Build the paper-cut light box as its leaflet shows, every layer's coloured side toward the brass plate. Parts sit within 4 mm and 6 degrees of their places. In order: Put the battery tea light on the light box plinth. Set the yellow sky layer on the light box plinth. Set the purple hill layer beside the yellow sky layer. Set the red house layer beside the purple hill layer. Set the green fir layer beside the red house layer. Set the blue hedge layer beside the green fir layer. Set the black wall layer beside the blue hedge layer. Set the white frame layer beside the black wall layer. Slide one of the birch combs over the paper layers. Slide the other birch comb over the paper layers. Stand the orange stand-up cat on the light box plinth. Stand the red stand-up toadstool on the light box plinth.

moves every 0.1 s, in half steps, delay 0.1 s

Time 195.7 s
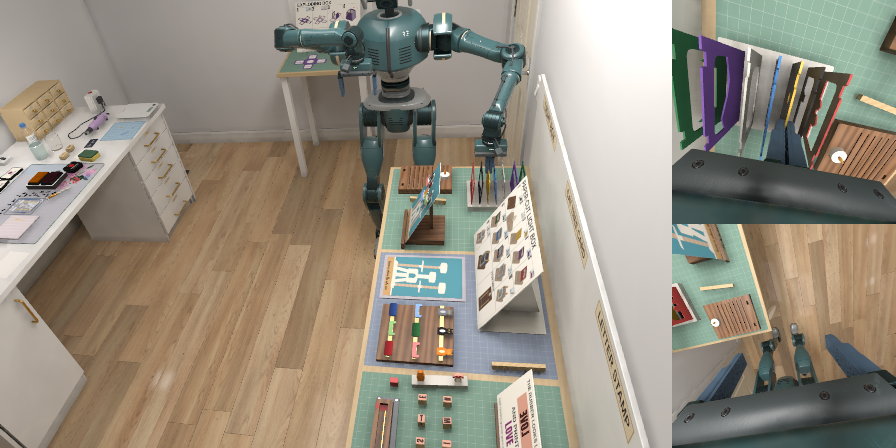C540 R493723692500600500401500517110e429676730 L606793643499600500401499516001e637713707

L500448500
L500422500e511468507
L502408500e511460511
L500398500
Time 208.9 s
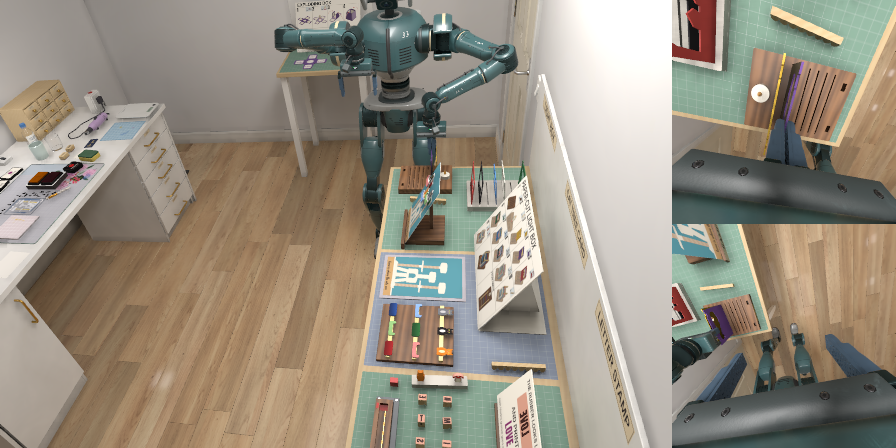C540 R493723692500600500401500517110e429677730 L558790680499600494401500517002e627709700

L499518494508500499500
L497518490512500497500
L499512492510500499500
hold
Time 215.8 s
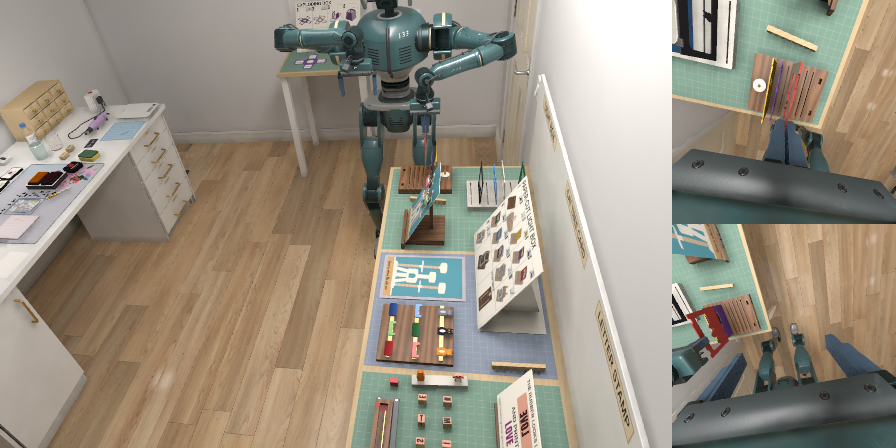C540 R493723692500600500401500517110e429677730 L553768682499600494401500517002e625697699

L500584500
L500560500
L500532500
hold
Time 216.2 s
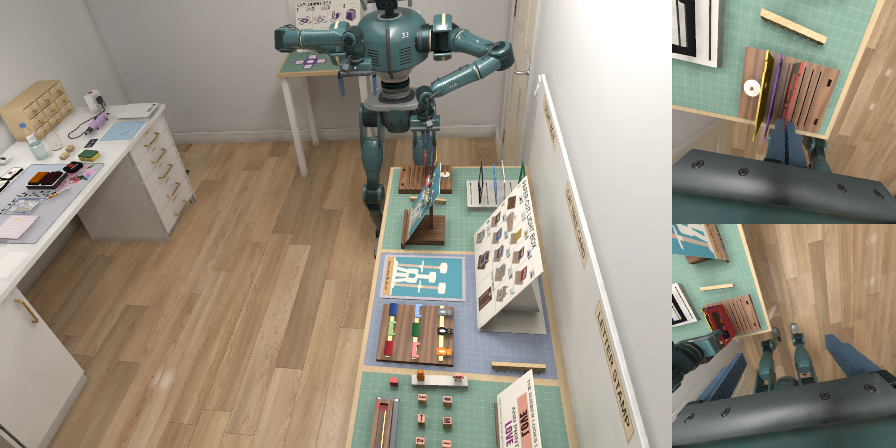C540 R493723692500600500401500517110e429677730 L553784682499600494401500517002e623705697

hold
hold
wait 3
L505506494
L507514491
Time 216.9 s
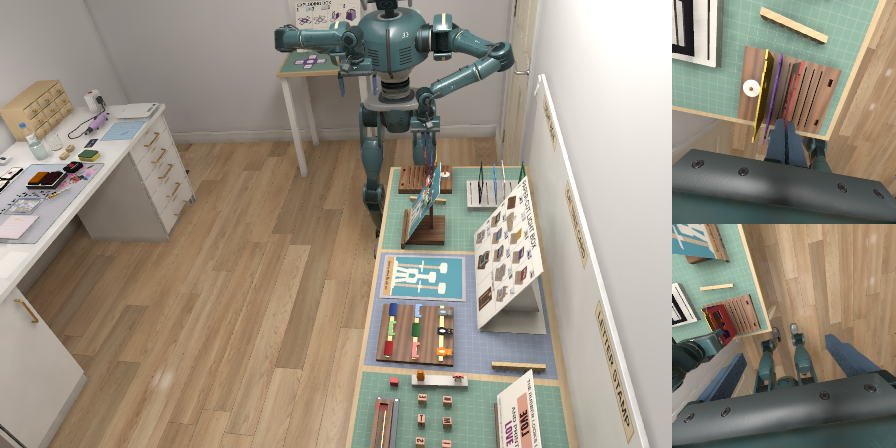C540 R493723692500600500401500517110e429677730 L553785681499600494401500517002e623706697

L507516493
L502514496
L500512500
L500512502
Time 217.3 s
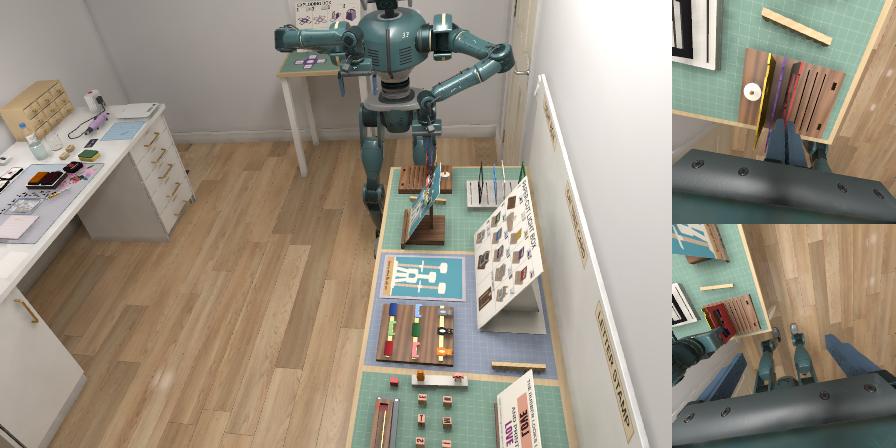C540 R493723692500600500401500517110e429677730 L554788680499600494401500517002e623707697

L500510504
L501506508
L501508506
L500512502
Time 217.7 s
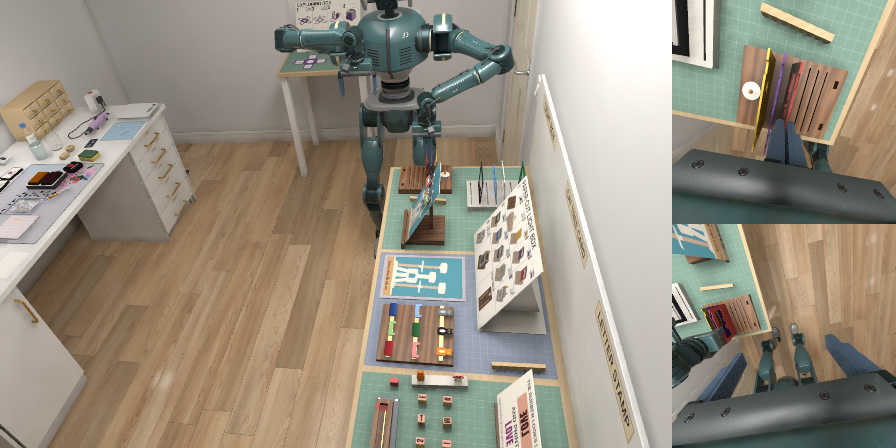C540 R493723692500600500401500517110e429677730 L554790681499600494401500517002e623708697

L499518494508500499500
L497518488514500498500
L497512490
hold
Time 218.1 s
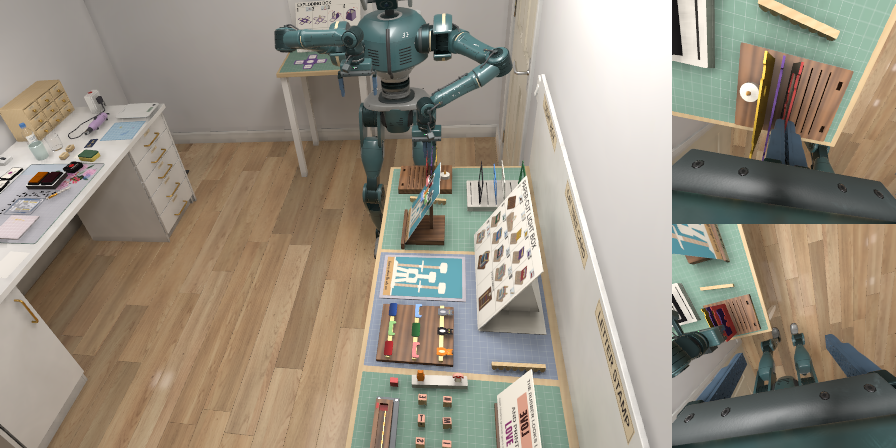C540 R493723692500600500401500517110e429677730 L554793679500600500401500517002e621710696

L500502500500500500500
hold
hold
L500502500500500500510
L500502500500500500507
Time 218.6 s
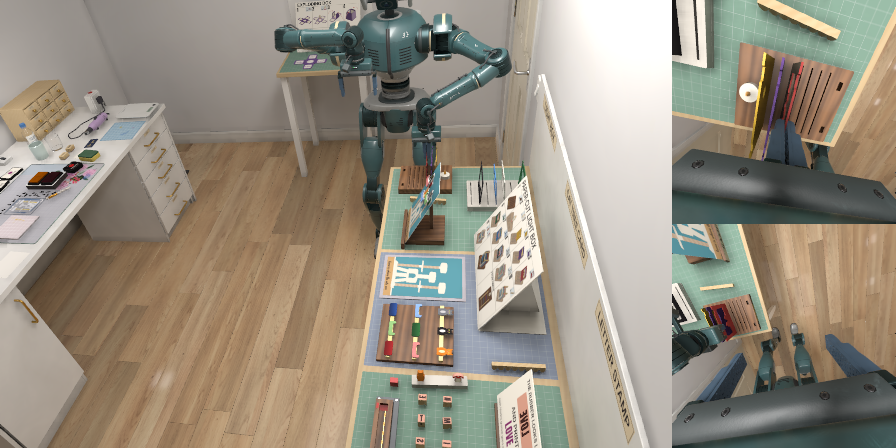C540 R493723692500600500401500517110e429677730 L553793679500600500401500517002e621710696

hold
hold
L500494500
L506466497e508478503
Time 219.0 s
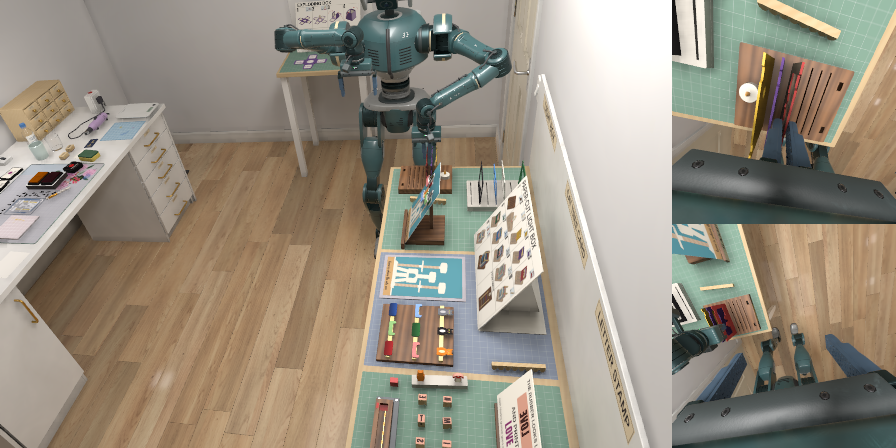C540 R493723692500600500401500517110e429677730 L553793679500600501401500517008e621711696

L517438492500500498518e519462510
L547438477498500498500e536464522
L578456462498500496500
L598478452501500494500
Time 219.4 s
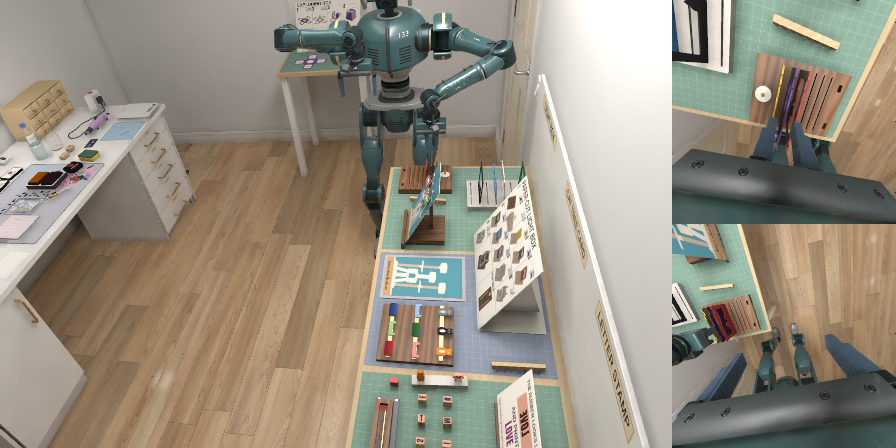C540 R493723692500600500401500517110e429677730 L560783676502600500401502517025e625705698

L602492449499500494500
L604504451499500494500
L604506449499500492500e535496530
L602506449499498492500
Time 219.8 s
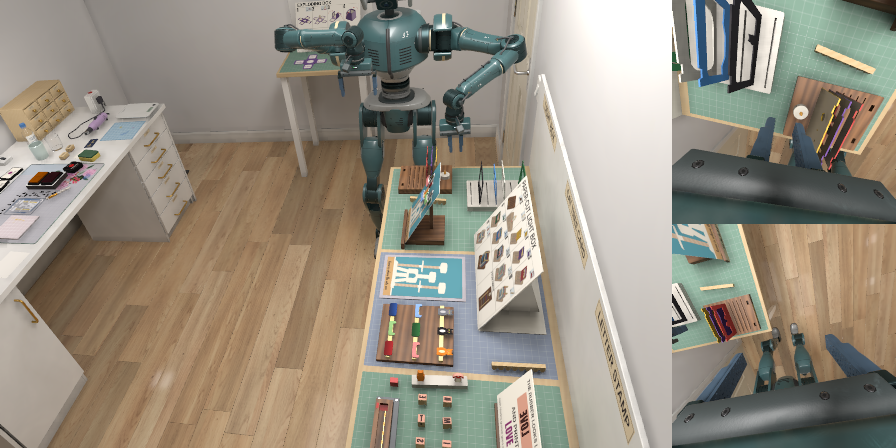C540 R493723692500600500401500517110e429677730 L583781665506600499402506517026e637704707

L602504449499498494500
L604504451499500494500
L604504449499500494500
L602504449499500494500e507502507
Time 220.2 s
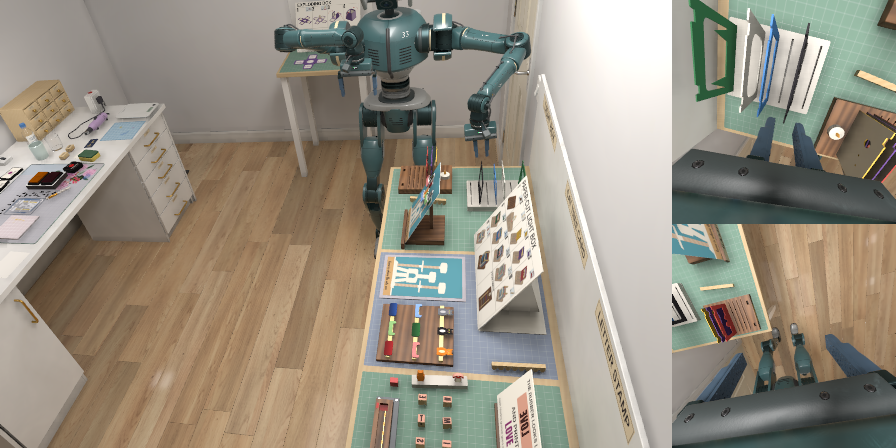C540 R493723692500600500401500517110e429677730 L605782654510599499402510516026e642705711

L602504451499500492500e502502502
L602504451497500492500e498504498
L596506452497500494500e493508491
L574514462498500496500
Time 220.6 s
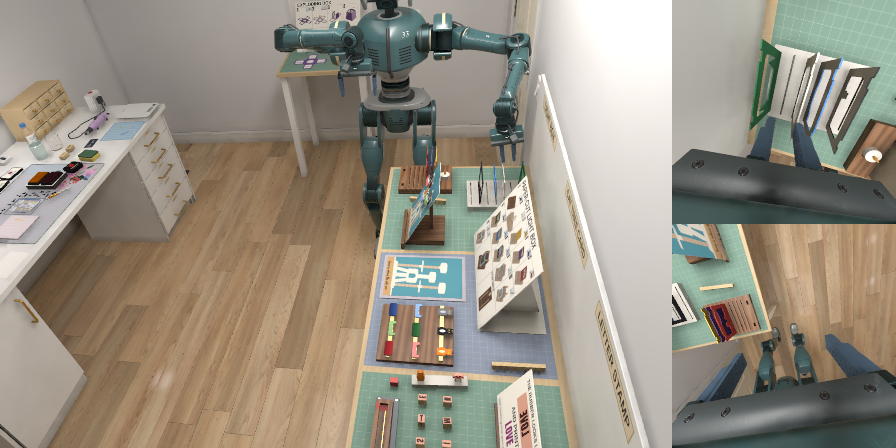C540 R493723692500600500401500517110e429677730 L627783643515599498402515515026e643706712

L549522475498500496500
L523516488
L506506497
hold
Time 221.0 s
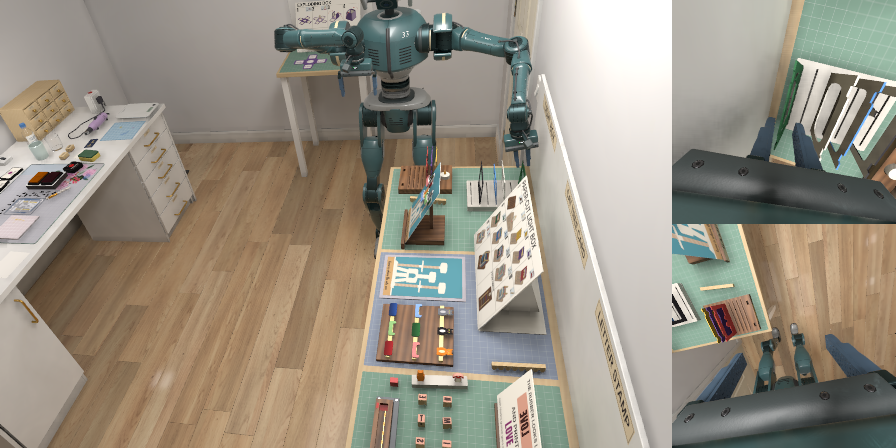C540 R493723692500600500401500517110e429677730 L636786639517599497403517515026e641708710

hold
hold
hold
hold
L500516498
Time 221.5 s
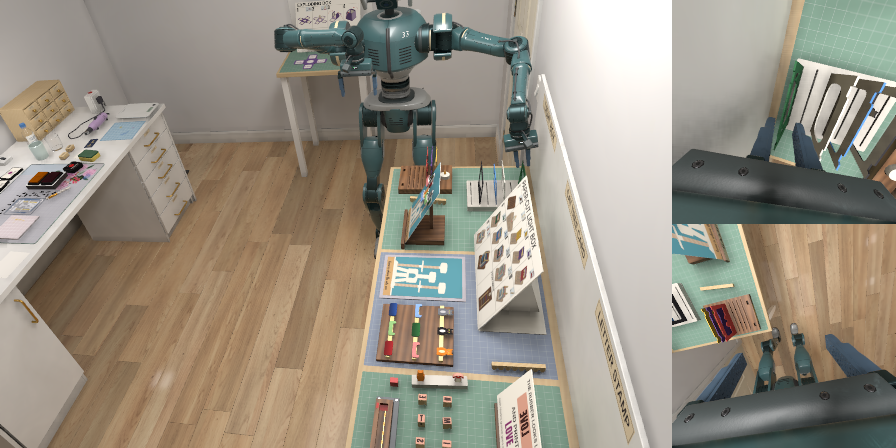C540 R493723692500600500401500517110e429677730 L636786639517598497403517515026e641708710

L498532498
L498536498
L500528500
L500516500
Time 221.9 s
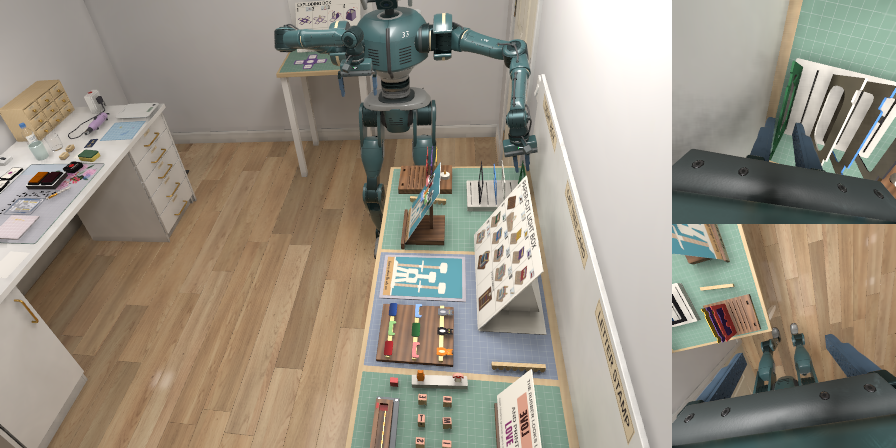C540 R493723692500600500401500517110e429677730 L636792638517598497403517515026e640710709

L500504500
hold
L500500500502502500495
hold
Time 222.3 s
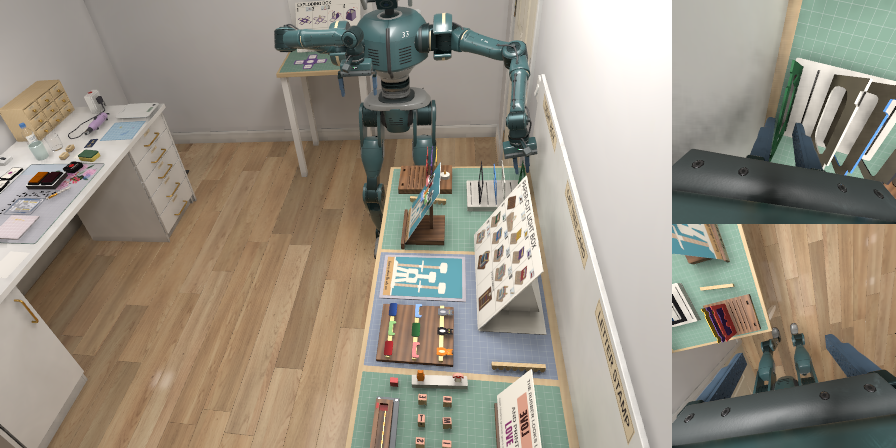C540 R493723692500600500401500517110e429677730 L636793638517598497403517515024e639711709

L500500500500500500495
hold
L500500500500500500495
L500500500500500500500
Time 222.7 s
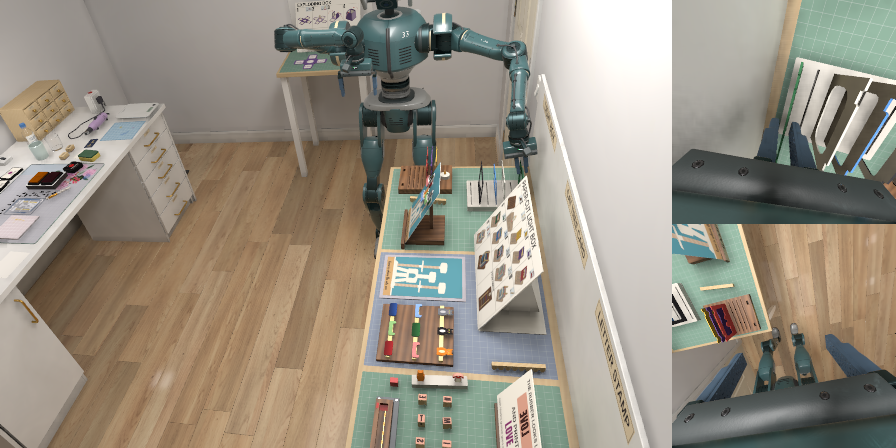C540 R493723692500600500401500517110e429677730 L636793638517598497403517516011e639711709

L500500500500500500497
hold
L500500500500500500497
hold
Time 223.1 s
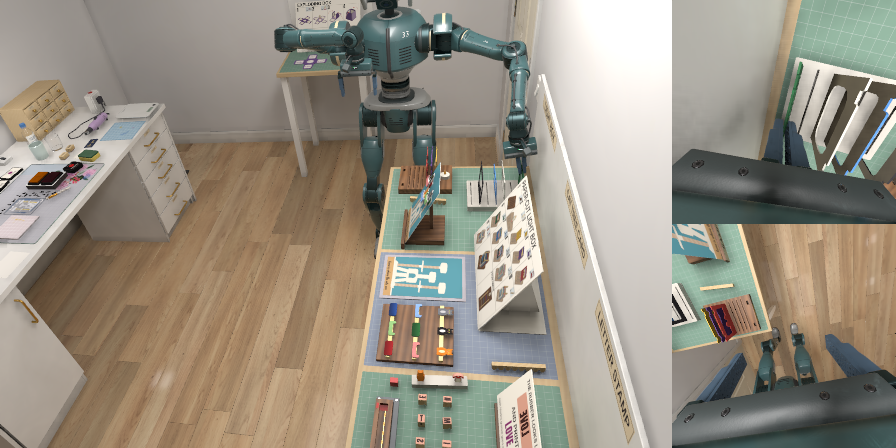C540 R493723692500600500401500517110e429677730 L636793638517599497403517516004e639711708

hold
L504500500
hold
L504500500500500498504
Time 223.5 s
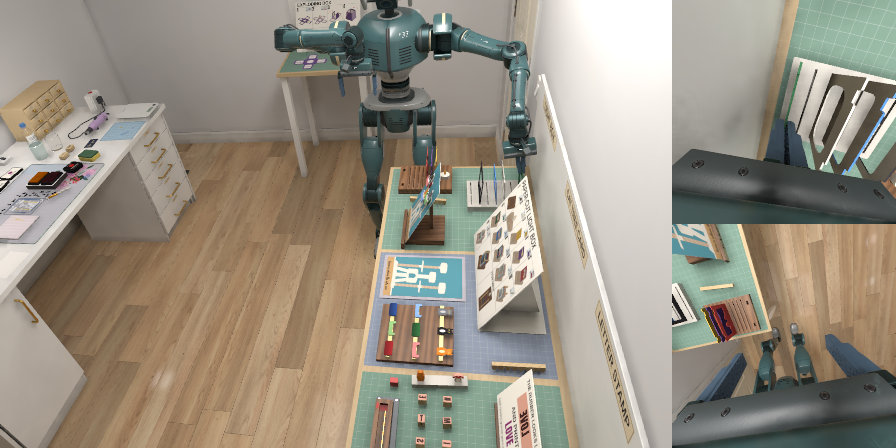C540 R493723692500600500401500517110e429677730 L635793638516599497403516516003e639711709

hold
hold
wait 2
L504474500
L504446500
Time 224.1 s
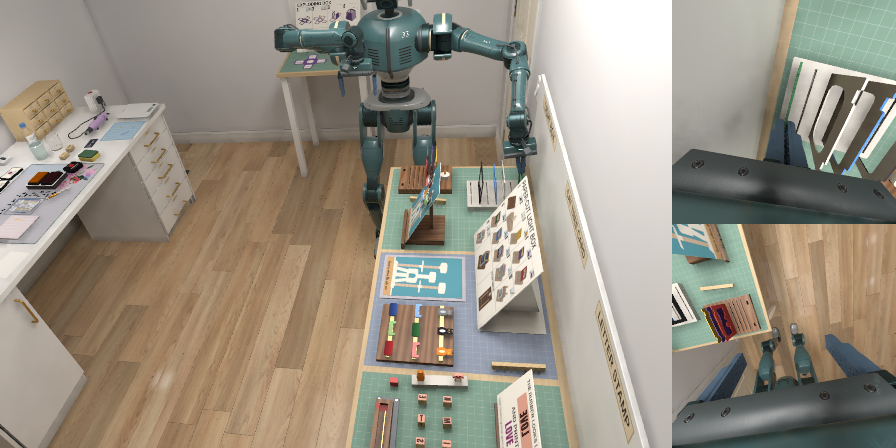C540 R493723692500600500401500517110e429677730 L635793638515599498403516516003e639712709

L498420502e513464513
L485410508e513458513
L462410518500500502500e516460520
L442418530500500504500
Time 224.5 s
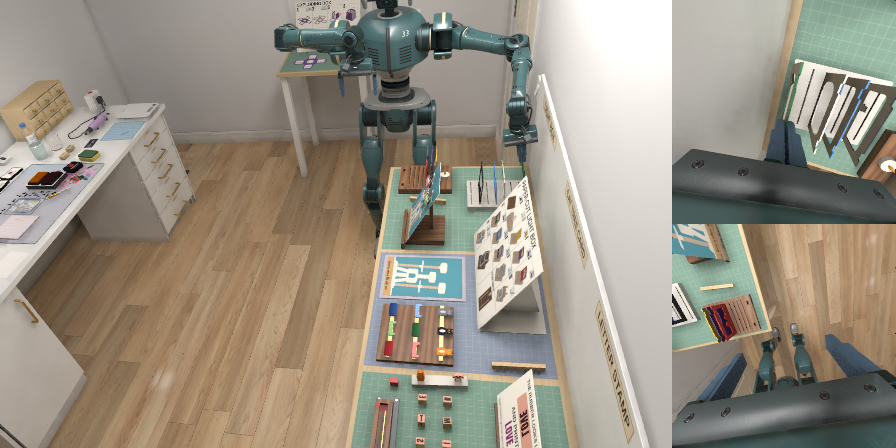C540 R493723692500600500401500516110e429676730 L634778639517599497403517516002e642705711

L428426537500500504500
L421436540499500506500
L417442539499500506500
L415442541499500506500
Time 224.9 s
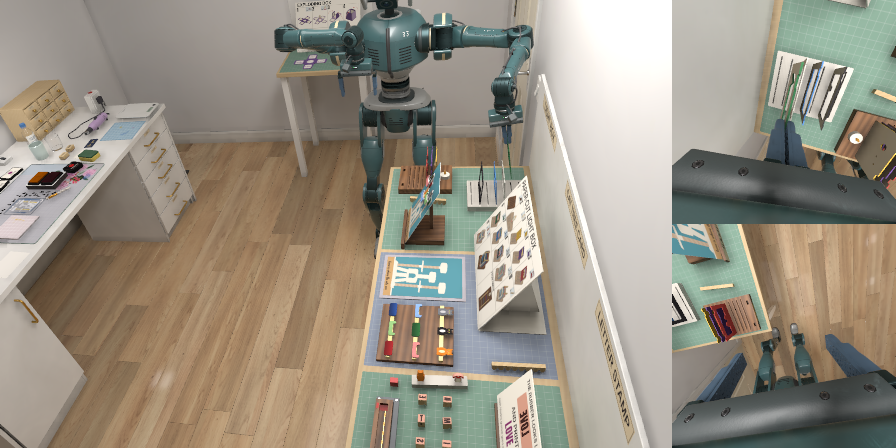C540 R493723692500600500401500517110e429677730 L620762647514599496402514516002e645699715

L413448543499500506500e494478497
L411454545499500506500e490474495
L407462546501500506500e483474488
L405472546501500506500
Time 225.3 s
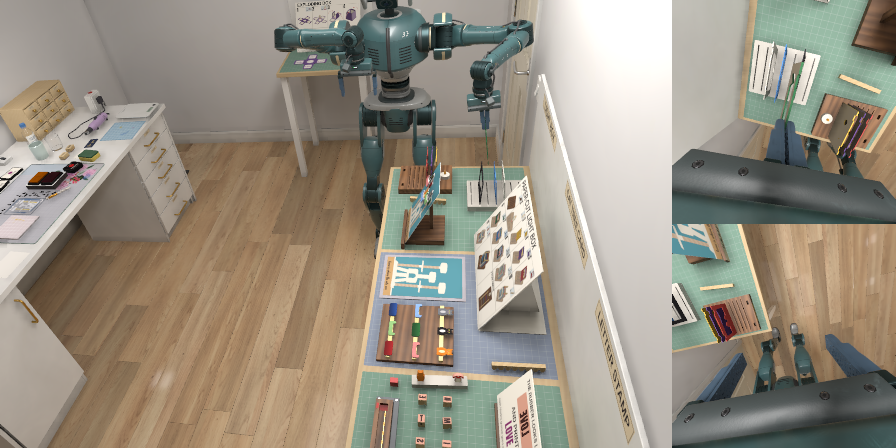C540 R493723692500600500401500517110e429676730 L601751656510599495402510516002e644695716

L404482548499500506500
L402490548499502506500
L400496550499502506500
L400500548499500508500e461484470
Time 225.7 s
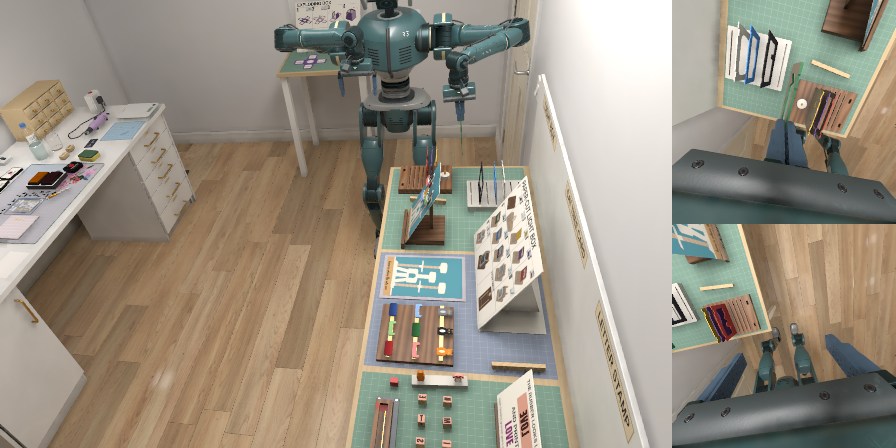C540 R493723692500600500401500517110e429677730 L580746666506600495402507516002e639691711

L402506548499500508500e455480469
L404514548499500506500
L415536543499500506500
L428562537
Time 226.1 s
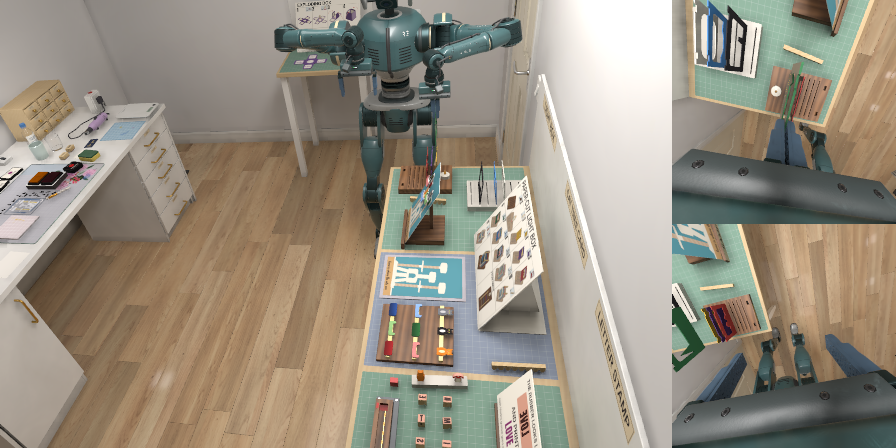C540 R493723692500600500401500517110e429677730 L559747677502600494401503516002e629688704

L455586523
L479600510500500502500
L494606503e490544485
L498604502e489542487
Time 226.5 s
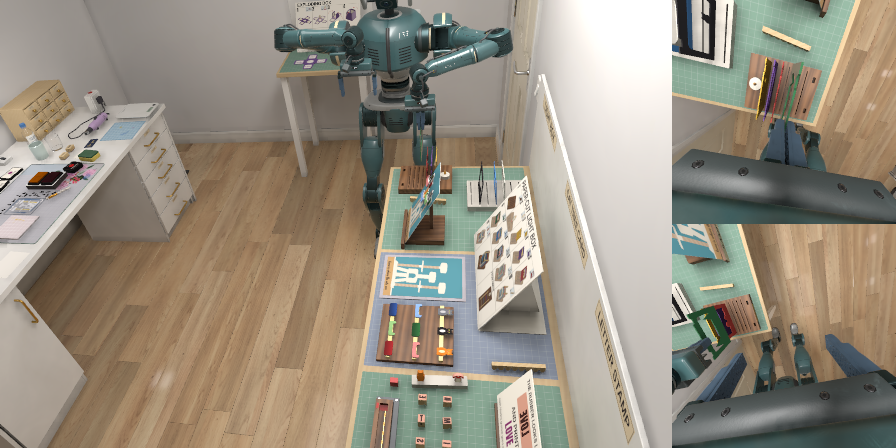C540 R493723692500600500401500517110e429677730 L548764682500600494401501516002e621694697

L500586500
L500564500
L500534500500502502500
hold
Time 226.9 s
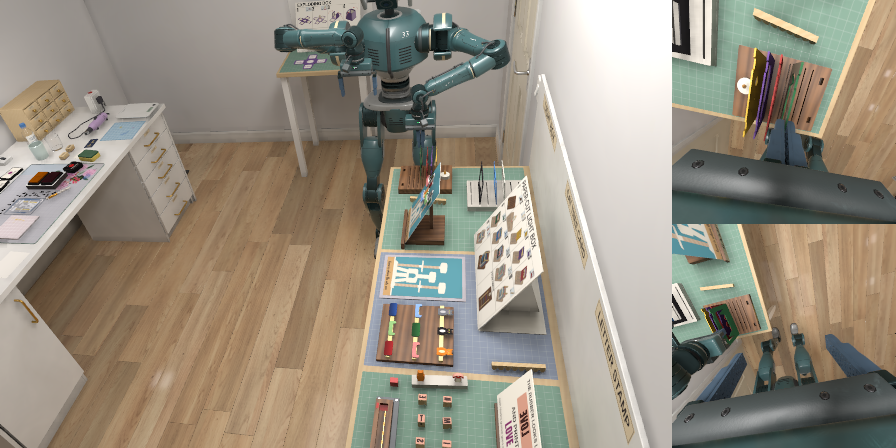C540 R493723692500600500401500517110e429677730 L548783682500600494401501516002e618703695

L502500498500500500500
hold
hold
hold
hold
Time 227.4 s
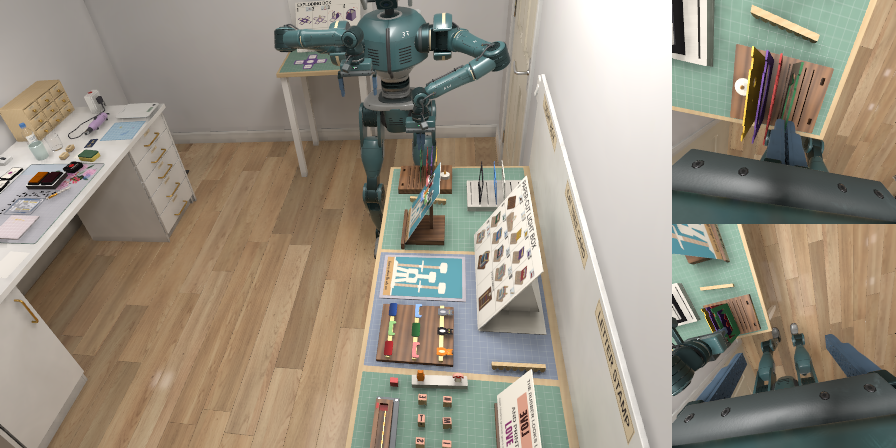C540 R493723692500600500401500517110e429677730 L548785682499600494401500517002e618704695

L504506496
L507512491
L507514493
L502514498
L500514500
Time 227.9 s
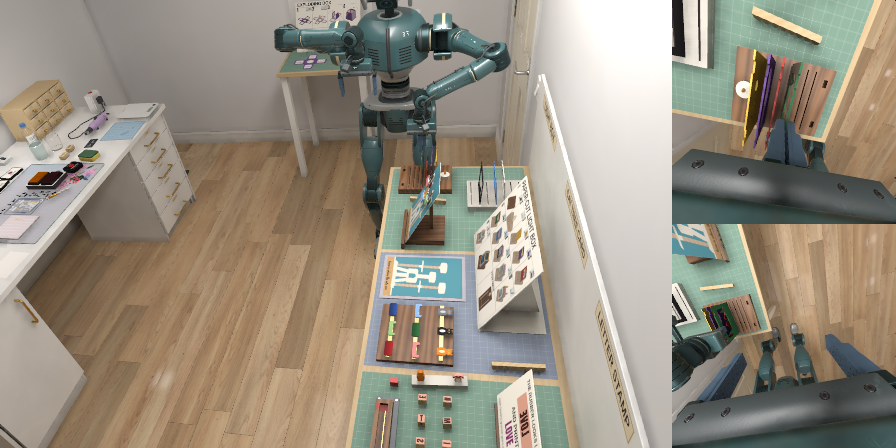C540 R493723692500600500401500517110e429677730 L549787681499600494401500517002e619705695

L500512502
L500508504
L501506508
L501508506
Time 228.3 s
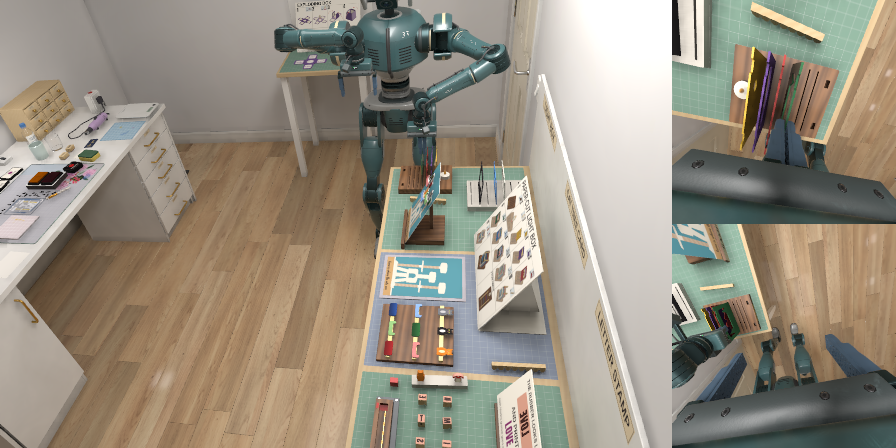C540 R493723692500600500401500517110e429677730 L549789681499600494401500517002e619706695

L500512500502500500500
L499518494508500499500
L497518488514500498500
L497512490
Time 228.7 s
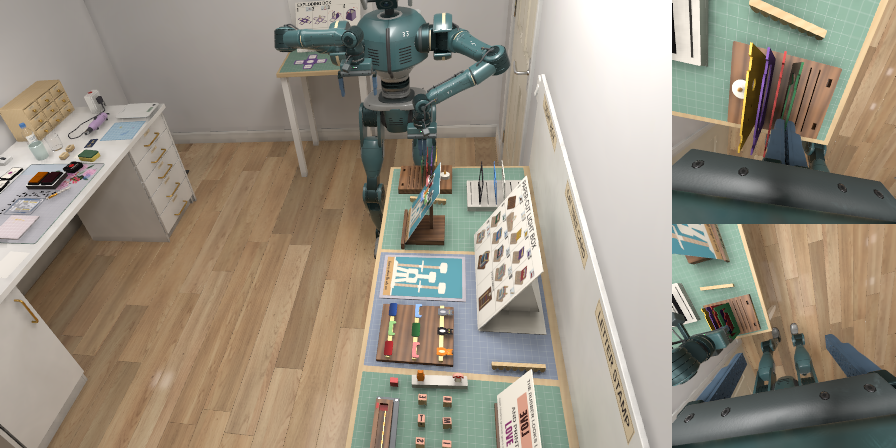C540 R493723692500600500401500517110e429677730 L549792681499600496401500517002e618708695

hold
L500500498500500500500
hold
hold
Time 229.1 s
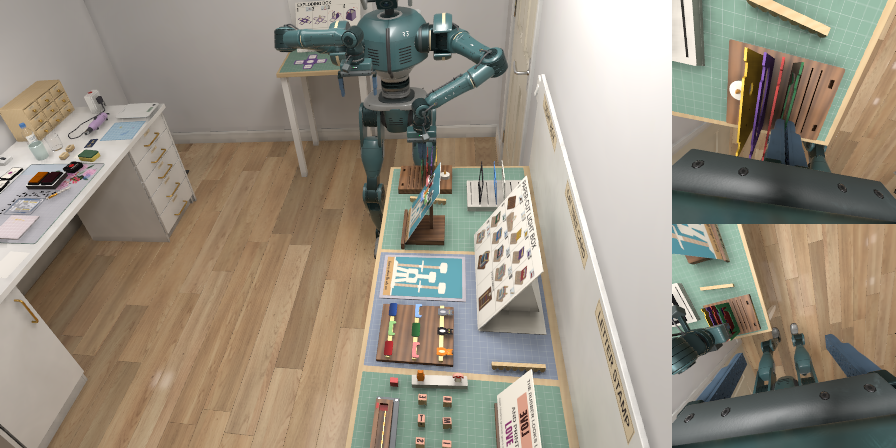C540 R493723692500600500401500517110e429677730 L549793680500600501401500517002e616709694

hold
L500500500
L500500500500500500510
L500500500500500500507
hold
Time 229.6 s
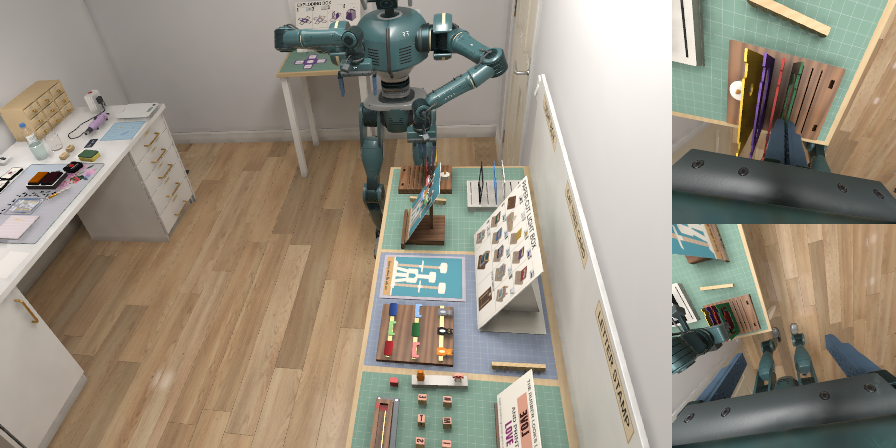C540 R493723692500600500401500517110e429677730 L549793680500600501401500517007e616709694

hold
L502484498
L506454497e510470505
L526438485498500500512
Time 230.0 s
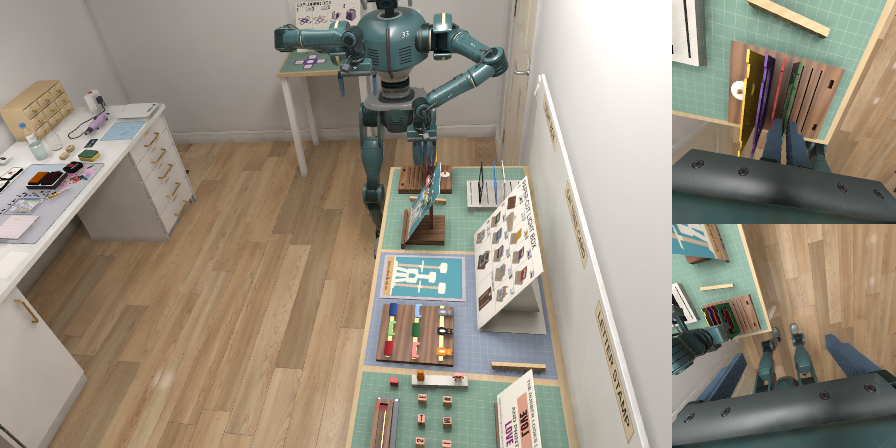C540 R493723692500600500401500517110e429677730 L549791680500600501401500517008e617708694

L556446468
L580466452
L590486445
L592500446500500498500
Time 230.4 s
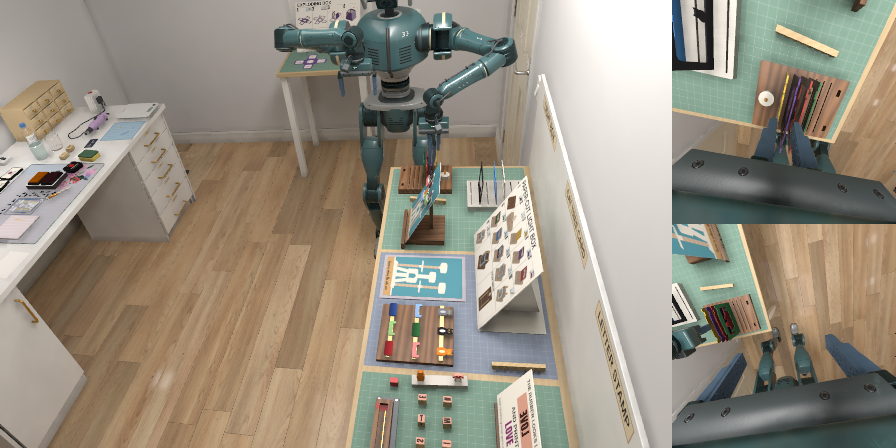C540 R493723692500600500401500517110e429676730 L562781672500600500401500517020e626703699

L592506446e539500528
L594506446e535500528
L594504446e528502523
L592506446
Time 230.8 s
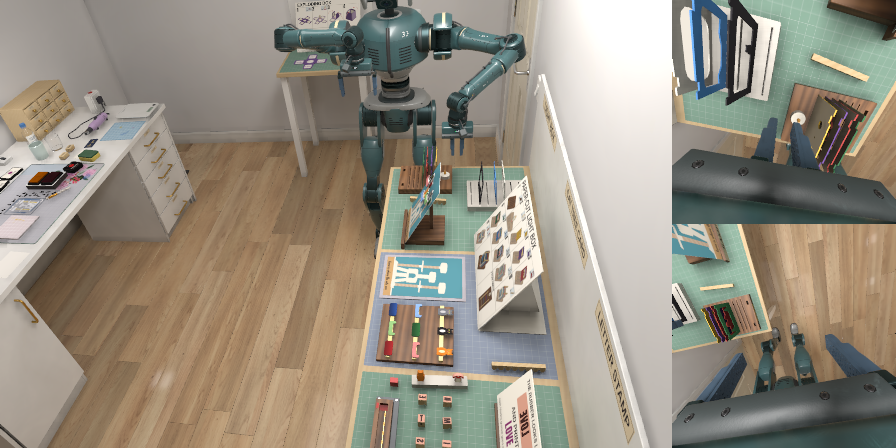C540 R493723692500600500401500517110e429676730 L582782660501600500401501517020e635703705

L593504444498498498500
L592506446
L592506446
L577510454
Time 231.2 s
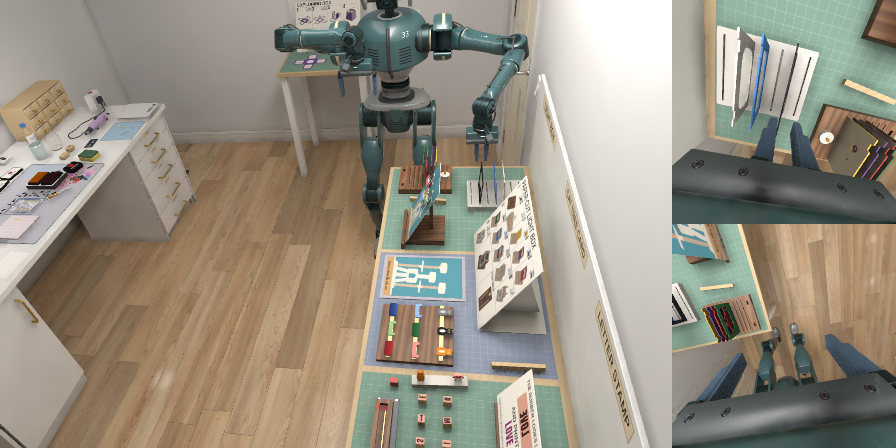C540 R493723692500600500401500517110e429677730 L602783648501600500401501516020e639705709

L554520470e494504495
L530522483e493502493
Le496504496
hold
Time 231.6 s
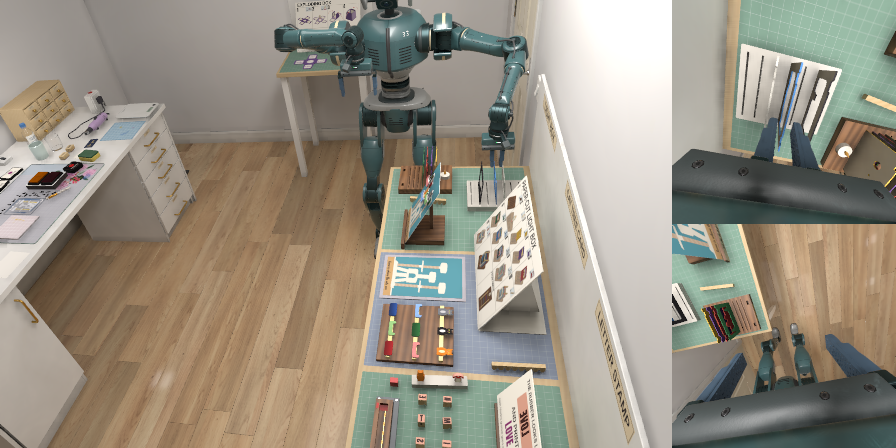C540 R493723692500600500401500517110e429677730 L613786642501600500401501516020e639707708

hold
L500500500
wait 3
L500514500
L500530500
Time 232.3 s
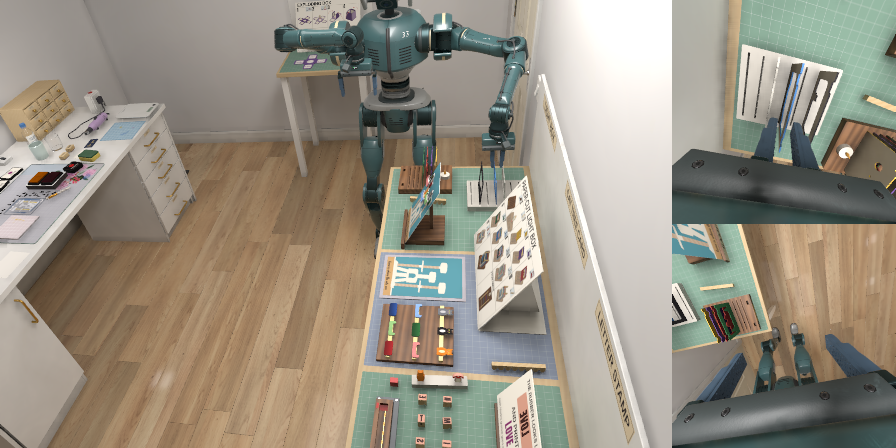C540 R493723692500600500401500517110e429677730 L613786642502600500401502516020e639707708

L500534500
L500526500
L500514500
hold
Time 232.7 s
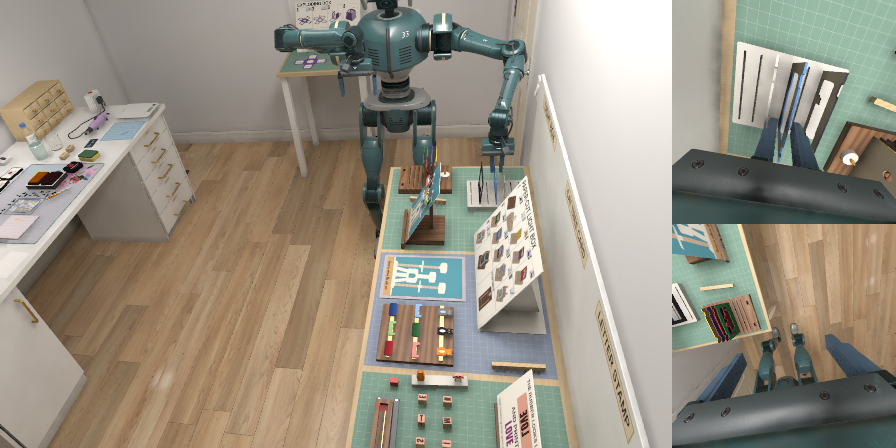C540 R493723692500600500401500517110e429677730 L613792642502600500401502516020e638710707

hold
L500500500498500500495
hold
L500500500500500500495
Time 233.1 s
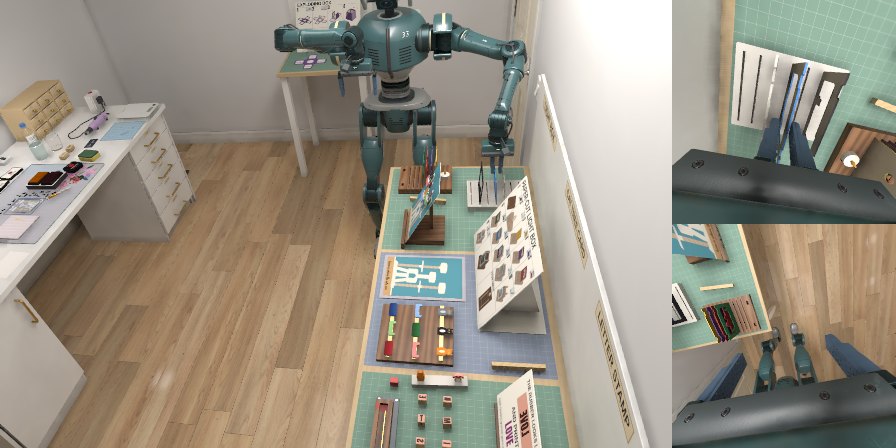C540 R493723692500600500401500517110e429677730 L613793642502600499401502516015e638710707

hold
L500500500500500500497
hold
L500500500500500500497
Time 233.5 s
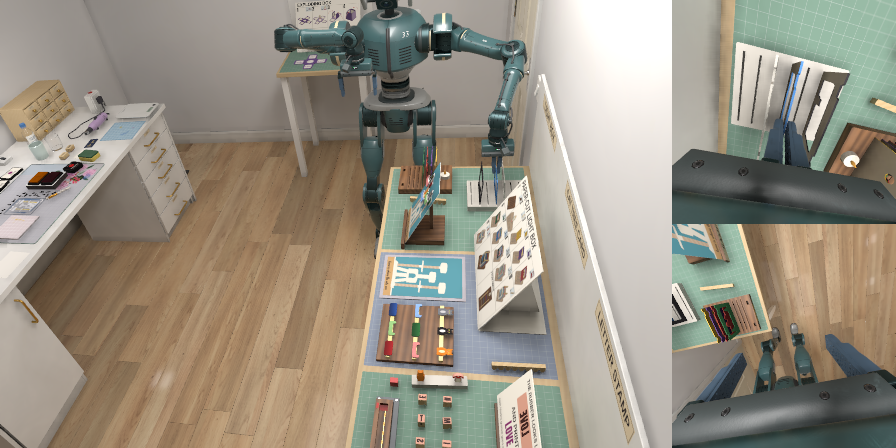C540 R493723692500600500401500517110e429677730 L613793642502600499401502516005e638710707

hold
hold
hold
L500474500
L500446500500500500504
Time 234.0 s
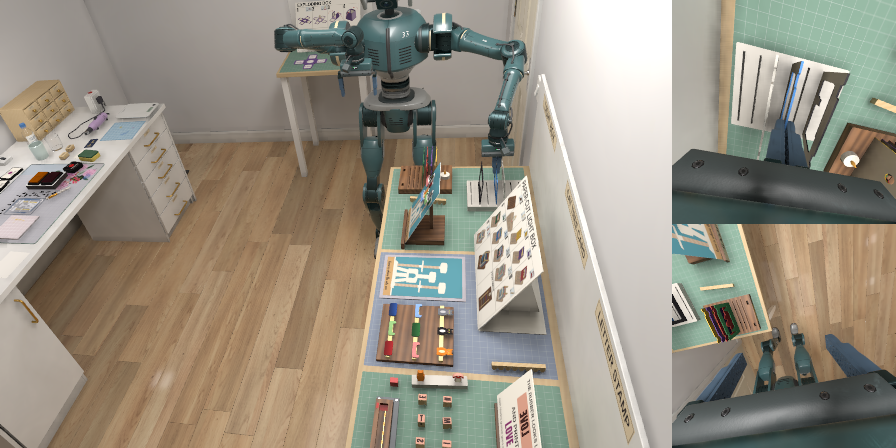C540 R493723692500600500401500517110e429677730 L613793642502600499401502516002e638710707

L500420500
L500406502e511462511
L496398504e507456509
L485398508
